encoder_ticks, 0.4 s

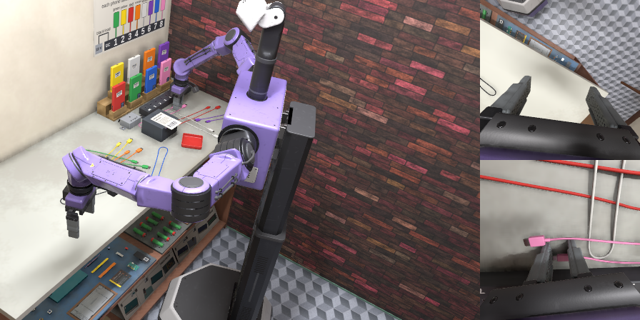R joints 117 67 12 73 -42 -52 9, 423 -606 13, 2 -1 -100, 21 98 0, 28. L joints 148 76 24 108 -53 -93 51, 450 420 199, 0 0 -100, 0 100 0, 94. Torso joints 824. Base. Camera 32 1331 1215, 2 -80 -59, -97 -15 18
3374,2816,2182,2875,1567,1462,2152,28,3726,2908,2320,3272,1441,994,2630,94,824,0,0,2048

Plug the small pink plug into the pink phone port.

3409,2828,2158,2898,1546,1461,2165,43,3728,2909,2320,3273,1441,992,2631,94,823,0,0,2048
